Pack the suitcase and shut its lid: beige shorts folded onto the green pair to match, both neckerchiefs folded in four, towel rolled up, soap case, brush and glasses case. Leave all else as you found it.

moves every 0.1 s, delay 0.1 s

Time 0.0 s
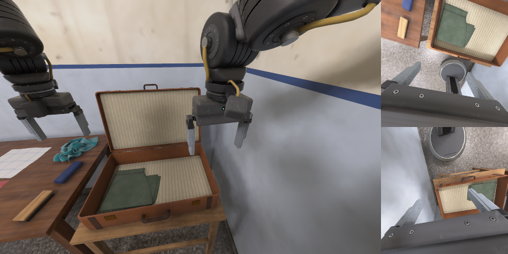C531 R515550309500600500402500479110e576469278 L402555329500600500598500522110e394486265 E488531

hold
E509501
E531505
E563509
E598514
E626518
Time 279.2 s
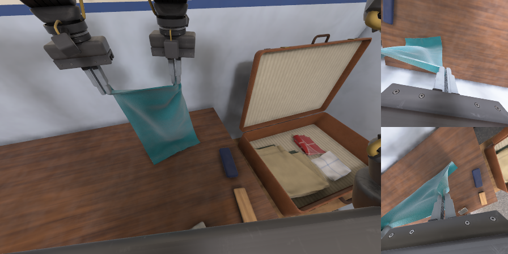C549 R488551344498600500600502498005e540477298 L438551329502600501403502476004e398477277 E494549

R505501499501494498500 L496501500
hold
hold
hold
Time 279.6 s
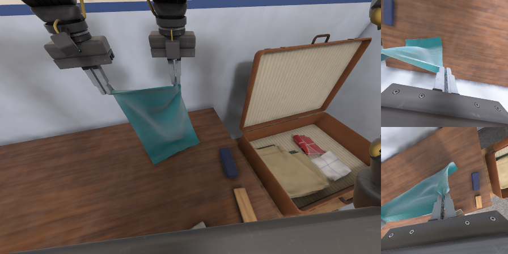C549 R488551343499600500600501508005e540476298 L438551329502600500403502477004e398477277 E494549

hold
hold
R505499502 L496499500
R505494502e497492497 L496495500e503491499
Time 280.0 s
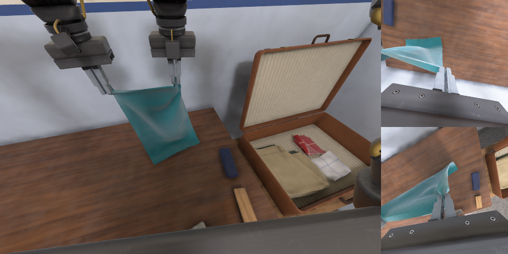C549 R488551343499600500600501508005e540476298 L438551329502600500403502477004e398477277 E494549

R505488501e498484497 L496488500e503484500
R505480500e498478498 L496480500e502478500
R505475500e497476496 L496474499e503475499
R505473501e496476496 L496473500e504474498
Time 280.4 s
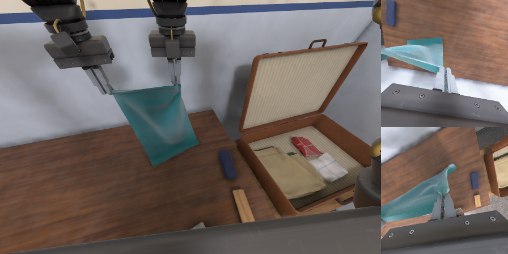C549 R488550343499600500600501508005e540477297 L438550329502600500403502477004e399478277 E494549

R505476501e497477497 L495476500e503476499
R504478501e497477498 L495478500e503477500
R504480502e497478498 L495480500e502478500
R505480502e498478498 L496480500e502478500
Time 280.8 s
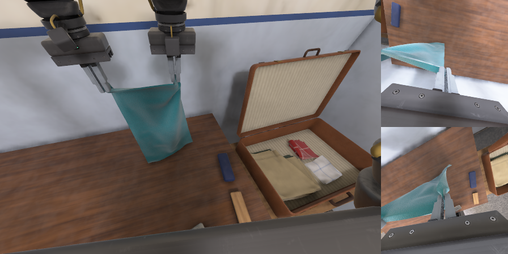C549 R487549343498600500600502508005e540477296 L438549329502600500403502477004e399477276 E494549

R505480501e498478499 L496480500e502477501
R505479500e498477498 L496478500e503476500
R505479501e498477498 L496478501e502476500
R505479501e498477498 L496478500e502477500
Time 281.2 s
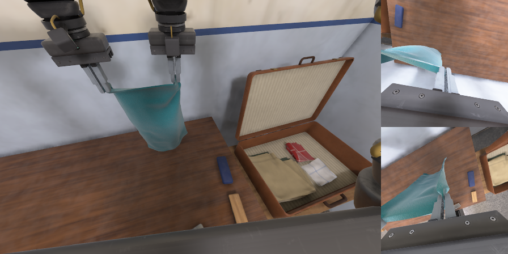C549 R487549343498600500600502508005e540477296 L438549329502600500403502477004e399477276 E494549

R505481501e498478500 L495481500e501478501
R504486501e499480502 L495486500e500481502
R504494501
hold
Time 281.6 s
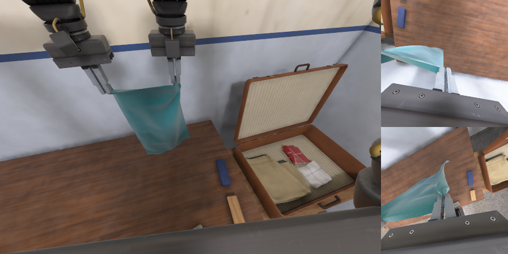C549 R487551343498600500600502508005e540477297 L438551329502600500403502477004e399477277 E494549

hold
hold
hold
L496500500
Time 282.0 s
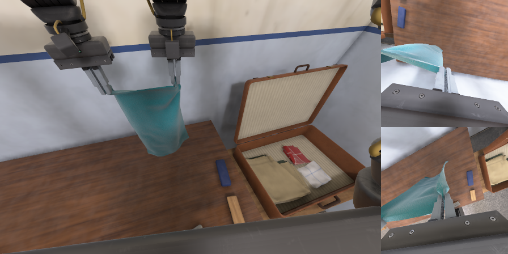C549 R487551343499600500600501508005e540476297 L438551329502600500403502477004e398477277 E494549

hold
B497500503
B486500516
B471499533
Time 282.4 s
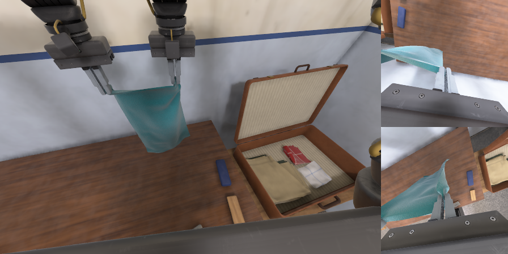C549 R487551343498600500600502508005e540476297 L438551329502600500403502477004e398476277 E494549

L494498494 B458498547
R501496490 B455498550
R502497491 L493497490 B461498543
B476499527
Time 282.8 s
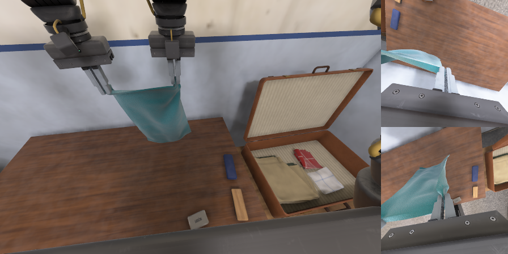C549 R487550343499600500600501508005e542476299 L438551329502600500403502477004e400477281 E494549

L500503508
R511507516 L502506515
hold
hold
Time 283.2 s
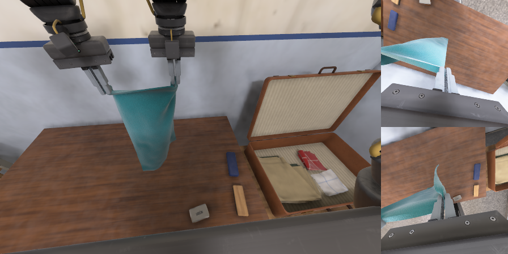C549 R487551343498600500600502508005e539476296 L438551329502600500403502478004e398476275 E494549

hold
L493497491
hold
hold
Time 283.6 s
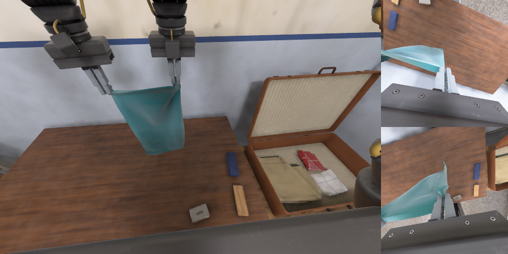C549 R488550343499600501600501508005e541476299 L438550329502600501403502477004e399477278 E494549

hold
hold
R499499497500500500500 L499499497500500500500
hold
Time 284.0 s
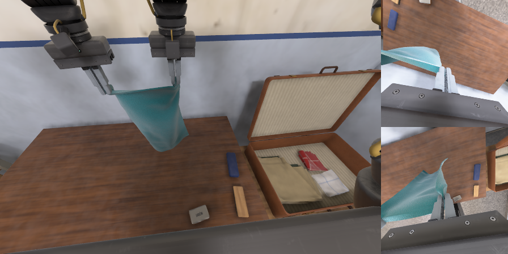C549 R487551343498600499600502508005e540476296 L438551329502600500403502478004e398476276 E494549

hold
hold
hold
L499501502
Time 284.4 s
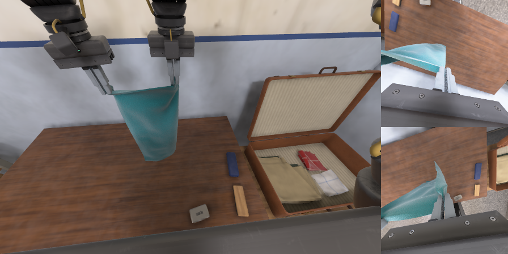C549 R487550342498600500600502507005e540476297 L438551329503600500402503478004e398477277 E494549

hold
hold
hold
hold
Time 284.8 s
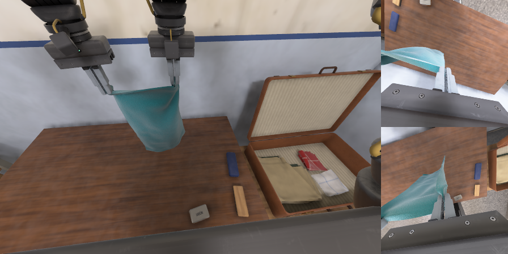C549 R487550342498600500600502507005e540476298 L438551329503600500402503478004e398477277 E494549

hold
hold
R503500501
hold
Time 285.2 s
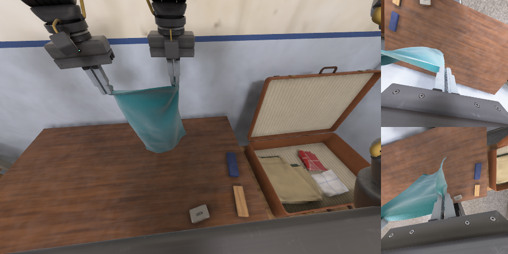C549 R487551342498600499600502507005e540476297 L438551329503600500402503478004e398477276 E494549

hold
hold
hold
hold
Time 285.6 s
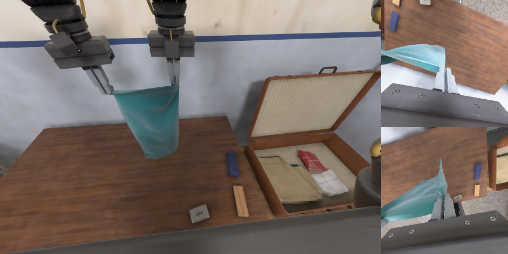C549 R487550342498600500600502507005e540476297 L438551329503600500402503478004e398477277 E494549

hold
hold
hold
hold
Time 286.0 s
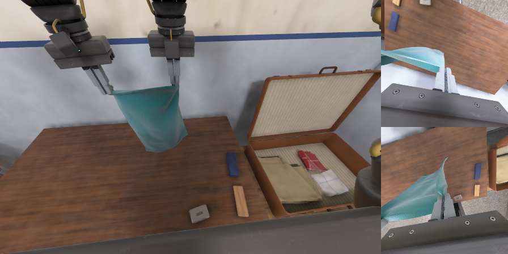C549 R487550342498600500600502507005e540476297 L438551329503600500402503478004e398477277 E494549

hold
hold
hold
hold
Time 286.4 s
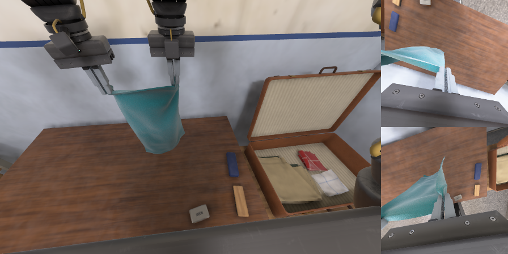C549 R487550342498600499600502507005e540476297 L438551329503600500402503478004e398477277 E494549

hold
hold
hold
R503501500
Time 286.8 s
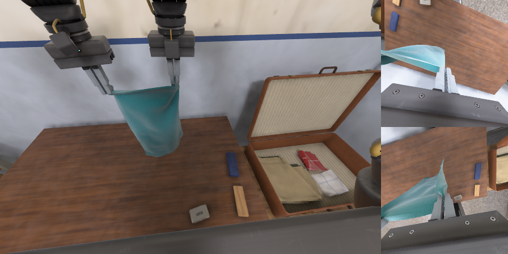C549 R487550342498600500600502507005e540476297 L438551329503600500402503478004e398477277 E494549

R505501497 L500500498
R507501493 L503501496500500501500
R510501487 L507501493500501501500
R512502482500499499500 L509501490500502501500
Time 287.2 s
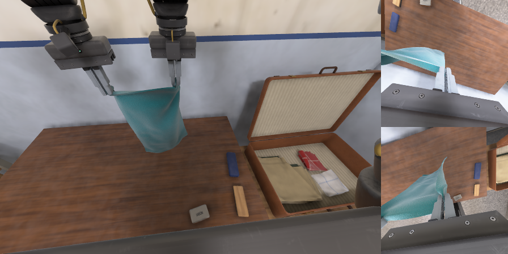C549 R488551340498600500600502508005e542476297 L440551328503600500402503479004e398477276 E494549

R513502480 L510501489500502501500
R512502480 L510502488500502501500
R511503479 L509503488500502501500
R510504480500499499500 L508504487500502501500
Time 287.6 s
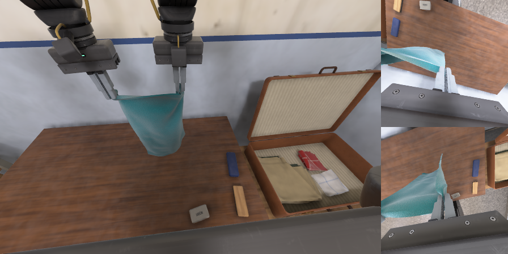C549 R492551333498600500600502508005e549473296 L444551323503600500401503483004e398476276 E494549

R509504480 L507504487500502501500
R508504479500499500500 L507504486500503501500
R508504479 L506503485500503500500
R508504479 L506504484500503500500
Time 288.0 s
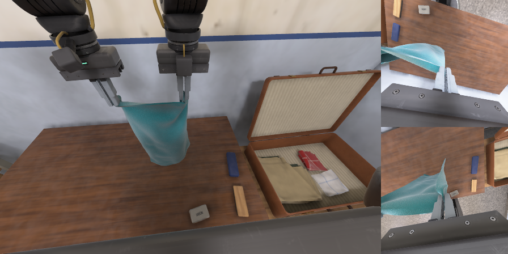C549 R495553324498600500600502509005e556472296 L447553318502600500401502487004e397476275 E494549

R506505479 L504504484
R505505479500499499500 L503505484500501501500
R504505479e507497496 L502505483500501501500e497498494
R504506479e506497496 L502506482
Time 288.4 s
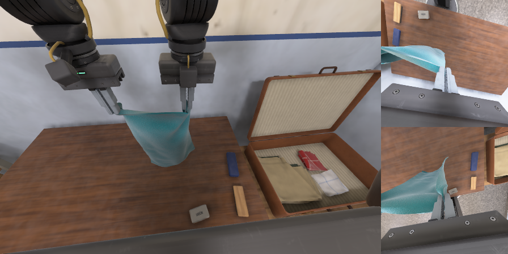C549 R497555316498600501600502510005e560471295 L449554311502600500401502490004e395477274 E494549

R504507479e506498498 L502506481
R504507479e506500500 L502507480
R504508479e505500501 L502508480
R503509479e504501501 L501509480
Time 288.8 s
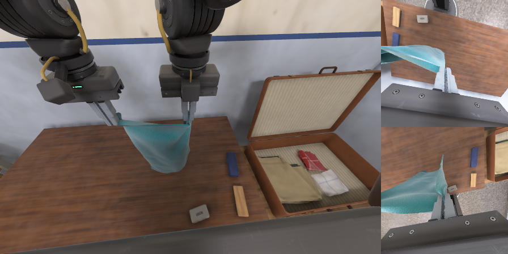C549 R498557308498600501600502510005e562470295 L450557303502600500400502490004e393476272 E494549

R503509479e502500501 L501509479
R502509479e501501501 L500509479
R501507483e500500501 L500507482
R501506487e499500500 L500506486
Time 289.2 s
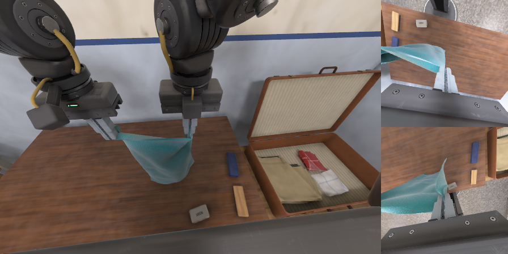C549 R499561300498600501600502510005e563471295 L451560295502600500400502490004e391477270 E494549

R501504493 L500503492
R501502497
hold
hold
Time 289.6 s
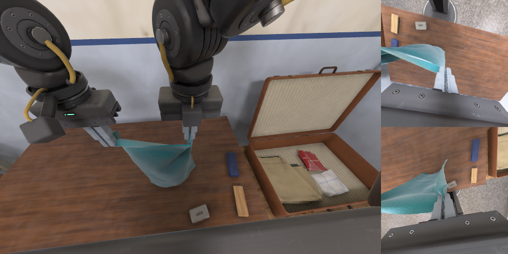C549 R499562298498600501600502510005e563471295 L451561292502600500400502490004e390477270 E494549

hold
hold
hold
hold
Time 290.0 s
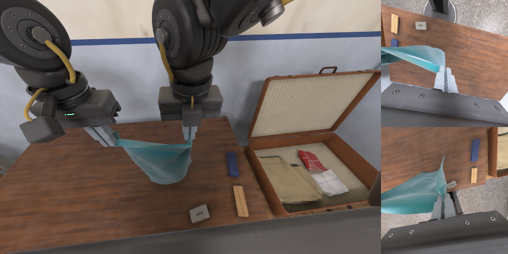C549 R499562298498600501600502510005e563471295 L451561292502600500400502490004e390477270 E494549

hold
hold
hold
R501505502 L500505503
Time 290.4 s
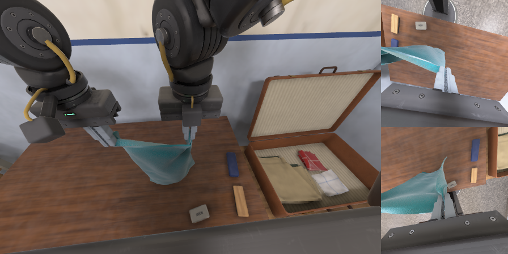C549 R499562298498600501600502510005e563471295 L451561292502600500400502490004e390477270 E494549

R500511504 L500511505
R499517508 L500518509
R499521511499500500500 L500521512
R498523514 L499523514
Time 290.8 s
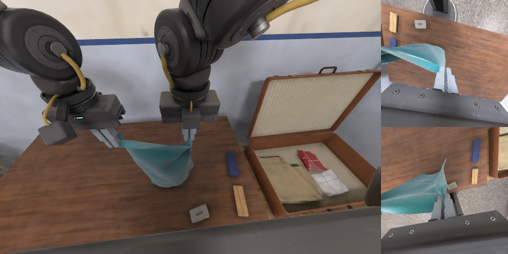C549 R498567300499600501599501510004e561472298 L451566294502600500401502490004e390479273 E494549

R498523515 L499522515
R498521515 L499520516
R498519516 L499519517e506510517
R498518518 L499519519e506510516
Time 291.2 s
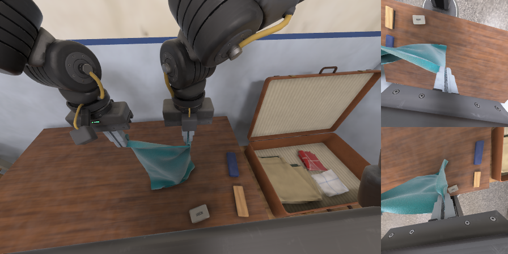C549 R497575305498600500600502510004e558478304 L451575300502600500401502490004e392483281 E494549

R498517520 L499518520
R499517521e493510510 L499517521
R499518521e493510510 L499517521
R498518520 L499518521
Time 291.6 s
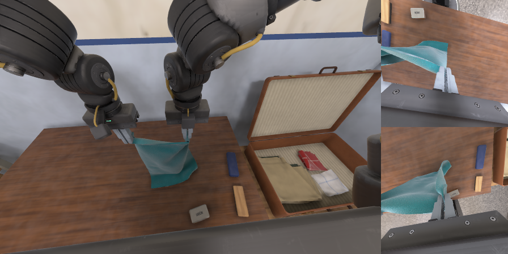C549 R497582313499600500600501510004e555483308 L450582308502600500401502490004e394488287 E494549

R498518519 L498518520
R498518519 L499518519
R498518519 L499518519
R498519519 L499519519
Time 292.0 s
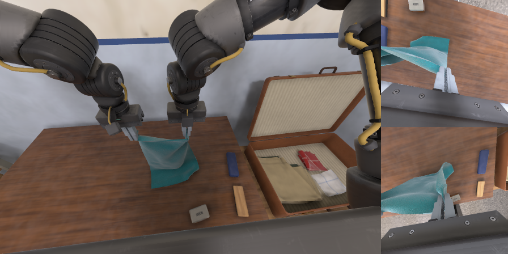C549 R496590321499600500599501510004e553488313 L450589316502600500401502490004e395494293 E494549

R498519519 L498518519
R498519519 L498519519
R498518518 L499518518
R498518518 L499518518
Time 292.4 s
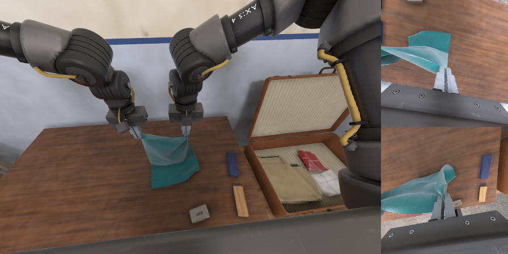C549 R495597329499600500600501510004e550494317 L449597324502600500401502490004e397500299 E494549

R498518518 L499518518e506512510
R498519518 L499519518e507512510
R498519518 L499519517
R498519518 L499518517
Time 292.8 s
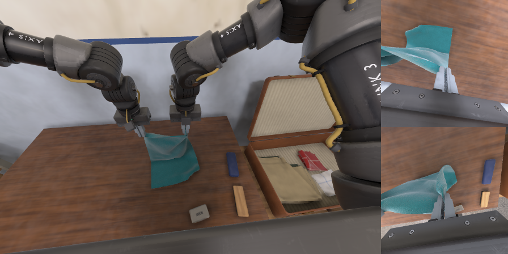C549 R494605336499600499600501510004e547500321 L448604331502600500401502490004e399505303 E494549

R498519517 L498518517
R498518517 L498519518
R499518517 L499519517
R499519517 L499519517
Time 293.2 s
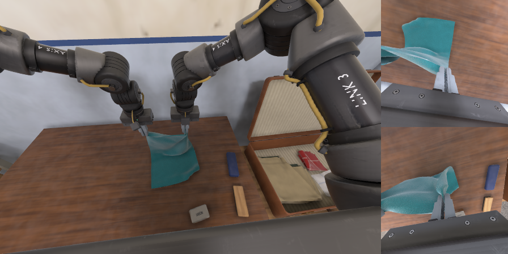C549 R493612343499600499600501510004e545507324 L448612338502600500401502490004e401511308 E494549

R499519517e496522509 L499519517
R498519517e497523509 L499519517
R498519517e497525509 L499519517
R498520517e496524507 L499519517
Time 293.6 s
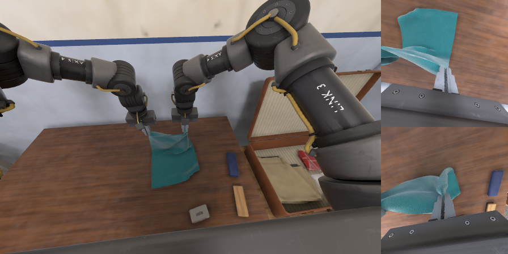C549 R492620350498600499600502510004e543516328 L447620345502600500401502490004e404518311 E494549

R498519516e496523506 L499518516e503523508
R499516514e496518504 L499515513
R499511510501500500500e498514503 L499511509
Re500508502 L500506505
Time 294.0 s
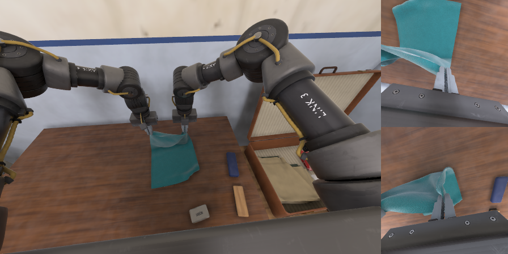C549 R492627356498600499599502510004e541525330 L447627351502600500401502490004e406526314 E494549

R500501501
hold
hold
hold
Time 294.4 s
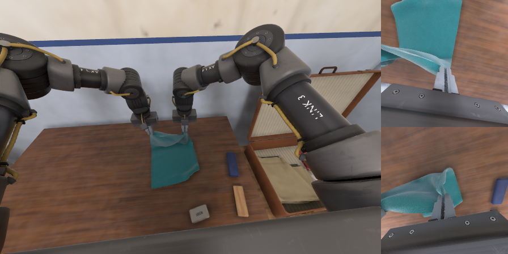C549 R491628357498600500600502510004e540527331 L447628352502600500401502490004e406527315 E494549

hold
hold
hold
hold
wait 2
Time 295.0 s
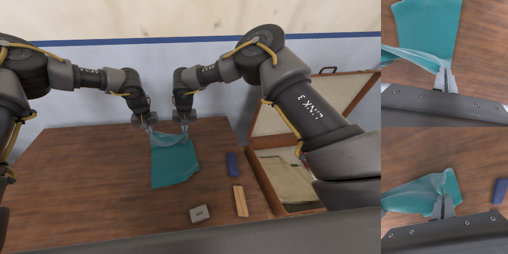C549 R491628357498600500600502510004e541527331 L447628352502600500401502490004e407527315 E494549

hold
Re501500499 L500499500e499501499
R500499499e501501499 Le499502498
Re502503498 Le499503497
R500498500e502503498 Le499503497
Re502504497 Le499504496
